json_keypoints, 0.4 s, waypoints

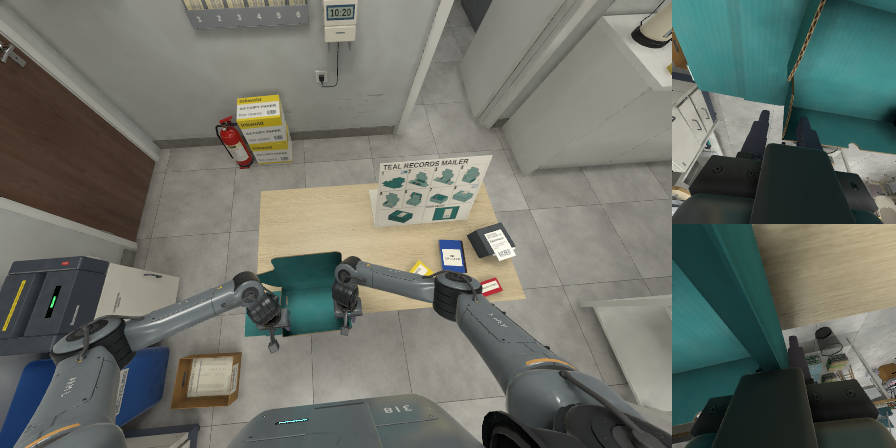R 184 -55 823, -39 -7 -92, 1 -100 7, 16. L 182 192 878, -28 -3 -96, 2 -100 2, 41. Base. Camera 216 -6 1745, 36 -3 -93, -9 -100 0
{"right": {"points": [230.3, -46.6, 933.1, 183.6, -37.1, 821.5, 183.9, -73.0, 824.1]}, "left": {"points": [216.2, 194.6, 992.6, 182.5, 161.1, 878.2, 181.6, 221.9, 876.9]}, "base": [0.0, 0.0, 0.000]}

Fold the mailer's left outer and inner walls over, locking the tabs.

{"right": {"points": [228.8, -44.7, 928.6, 180.1, -42.9, 818.2, 180.6, -68.6, 820.6]}, "left": {"points": [175.6, 296.7, 1012.2, 176.2, 219.3, 910.0, 173.0, 305.9, 884.3]}, "base": [-0.1, -0.1, 0.000]}
